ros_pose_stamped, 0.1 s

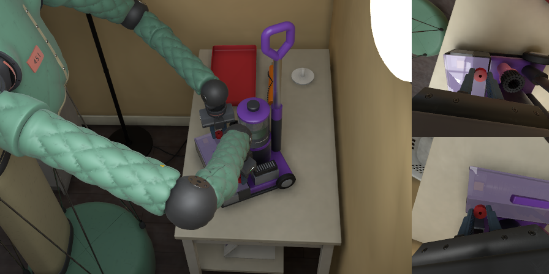R 667 -59 91, 0 0 -100, -67 74 0, 26. L 598 129 91, 0 0 -100, 98 20 0, 27. Base. Camera 691 -1118 1652, -7 62 -78, 100 1 -8
right_pose: {position: {x: 0.6669, y: -0.0586, z: 0.0906}, orientation: {x: -0.361, y: 0.932, z: 0.001, w: 0.001}}
right_gripper: {position: 0.0265}
left_pose: {position: {x: 0.5985, y: 0.1290, z: 0.0911}, orientation: {x: 0.632, y: 0.775, z: -0.001, w: 0.000}}
left_gripper: {position: 0.0266}
base: {forward: 0.0000, left: 0.0000, turn_left: 0.000}

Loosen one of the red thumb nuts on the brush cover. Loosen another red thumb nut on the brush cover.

right_pose: {position: {x: 0.6667, y: -0.0590, z: 0.0903}, orientation: {x: -0.361, y: 0.932, z: 0.001, w: 0.000}}
right_gripper: {position: 0.0415}
left_pose: {position: {x: 0.5984, y: 0.1287, z: 0.0906}, orientation: {x: 0.631, y: 0.775, z: -0.002, w: 0.000}}
left_gripper: {position: 0.0366}
